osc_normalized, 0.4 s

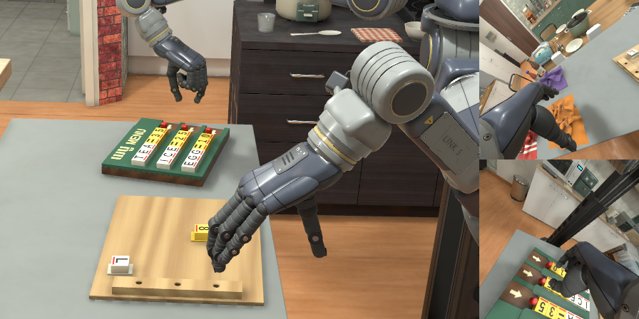R 446 -320 114, -2 0 -100, -94 33 2, 14, tips 15 26 124, 16 67 126, 6 43 74, -10 40 66, -21 39 60. L 429 549 248, 0 0 -100, -100 0 0, 96, tips 15 12 123, 21 -106 124, 4 -106 125, -13 -107 122, -28 -104 102. Base. Camera 596 1319 716, -15 -90 -41, -99 14 5

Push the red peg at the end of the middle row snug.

[0.018, 0.011, -0.252, 0.000, 0.000, 0.000, 0.71, 0.000, 0.000, 0.000, 0.000, 0.000, 0.000, 0.000, 0.000, 0.000, 0.000, 0.000, 0.000, 0.000, 0.000, 0.000, -0.002, -0.001, 0.002, 0.000, 0.000, 0.000, -1.00, 0.000, 0.000, 0.000, 0.000, 0.000, 0.000, 0.000, 0.000, 0.000, 0.000, 0.000, 0.000, 0.000, 0.000, 0.000, 0.000, 0.000, 0.000]
